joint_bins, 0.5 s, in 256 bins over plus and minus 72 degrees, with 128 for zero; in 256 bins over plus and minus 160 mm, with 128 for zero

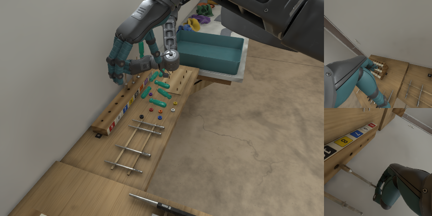R joints -26 63 -34 129 -58 -89 27, 338 -433 175, 29 -95 -12, 96 29 0, 0, tips 19 37 106, 19 52 108, 6 45 62, -10 43 56. L joints 91 23 -78 108 58 -96 79, 514 -7 422, 0 0 -100, -100 0 0, 96, tips 15 12 123, 21 -106 124, 4 -106 125, -13 -107 122. Torso joints 617. Base. Camera 733 369 667, -46 -60 -65, -79 61 0

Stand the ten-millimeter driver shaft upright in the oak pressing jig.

128 128 128 127 128 129 128 0 128 128 128 128 128 128 128 128 128 128 128 128 128 128 128 128 128 128 128 255 128 128 128 128 128 128 128 128 128 128 128 128 128 128 128 128
